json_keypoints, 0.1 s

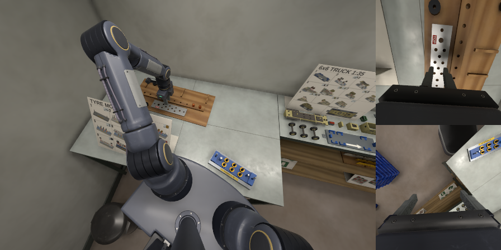R 331 -430 1158, 1 0 -100, 29 96 0, 110. L 407 450 870, 0 0 -100, 96 26 0, 24. Base. Head 35 61. Camera 26 37 1577, 39 27 -88, 57 -82 0
{"right": {"points": [330.6, -429.5, 1277.8, 312.2, -491.8, 1157.8, 350.4, -367.6, 1157.9]}, "left": {"points": [406.9, 450.4, 990.2, 427.7, 455.8, 870.2, 385.5, 444.3, 870.3]}, "base": [0.0, 0.0, 0.000], "head": [0.603, 1.073]}

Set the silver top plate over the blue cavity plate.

{"right": {"points": [330.6, -429.4, 1277.9, 312.2, -491.7, 1157.9, 350.4, -367.5, 1157.9]}, "left": {"points": [407.0, 450.1, 985.5, 427.8, 455.4, 865.5, 385.5, 443.9, 865.6]}, "base": [0.0, -0.1, 0.000], "head": [0.601, 1.071]}
